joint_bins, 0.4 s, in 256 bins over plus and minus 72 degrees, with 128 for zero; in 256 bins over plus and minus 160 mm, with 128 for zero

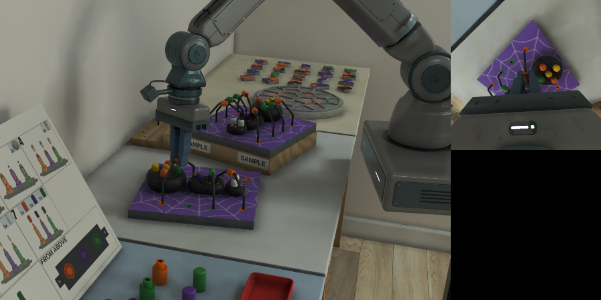R joints 0 44 29 91 -22 47 -13, 598 210 908, 4 9 -100, 76 -65 -3, 12. Torso joints 520. Base. Camera 465 1450 1419, 3 -93 -36, -100 -5 5

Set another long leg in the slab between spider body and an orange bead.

127 130 127 128 127 126 129 1 128 128 128 128
